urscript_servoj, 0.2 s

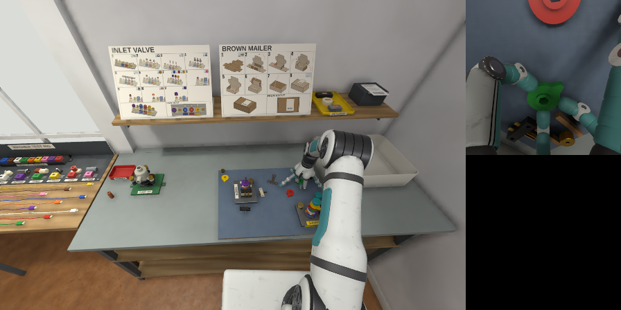R joints 16 58 79 0 43 -14, 662 -176 12, 0 0 -100, 100 -3 0, 37, tips 0 -25 133, 112 -36 130, 16 22 133, -16 22 133, -110 -36 132. Torso joints 758. Base. Camera 25 187 857, 71 1 -71, 2 -100 0
servoj([0.2855, 1.0038, 1.3803, -0.0009, 0.7531, -0.2509])
rq_move(196)
set_thumb([0.000, -0.025, 0.133])
set_index([0.112, -0.036, 0.130])
set_middle([0.016, 0.022, 0.133])
set_ring([-0.016, 0.022, 0.133])
set_little([-0.110, -0.036, 0.132])
set_torso([0.758])
set_base([0.000, 0.000, 0.0000])

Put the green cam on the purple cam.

servoj([0.2854, 0.9987, 1.3829, -0.0013, 0.7549, -0.2503])
rq_move(221)
set_thumb([0.000, -0.019, 0.130])
set_index([0.107, -0.034, 0.134])
set_middle([0.013, 0.018, 0.130])
set_ring([-0.013, 0.019, 0.131])
set_little([-0.104, -0.034, 0.137])
